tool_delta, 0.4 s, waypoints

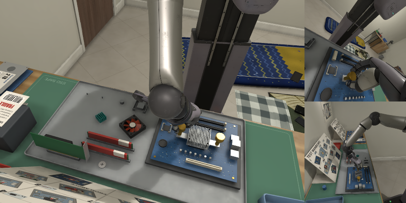R 108 489 373, 0 100 0, 74 0 67, 22, tips 13 22 105, 20 56 105, 5 57 105, -8 34 55. Base. Camera 1361, 4 73 69, 100 -6 0

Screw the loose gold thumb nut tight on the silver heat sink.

R501500500500500524482t502522491i498489496m500490496r500500497 B500500500
